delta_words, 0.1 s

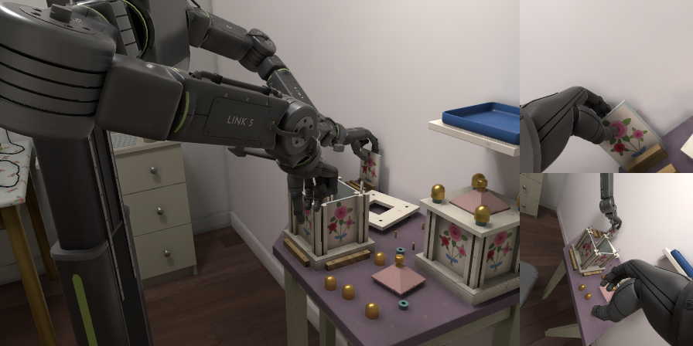R 56 335 657, 0 100 0, 48 0 88, 33, tips 13 16 105, 20 62 105, 5 62 105, -8 34 56, -17 33 50. L 283 453 1206, 46 86 20, -79 50 -34, 15, tips 13 -25 105, 20 -53 106, 6 -53 105, -9 -34 55, -18 -33 50. Base. Camera 555, -2 37 93, 100 6 0

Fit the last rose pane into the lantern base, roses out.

R right 0 close 1t500500500i500500500m500500500r500500500l500500500 L right 0 close 10t500494499i500507499m500505500r500500500l501500499 B500500500
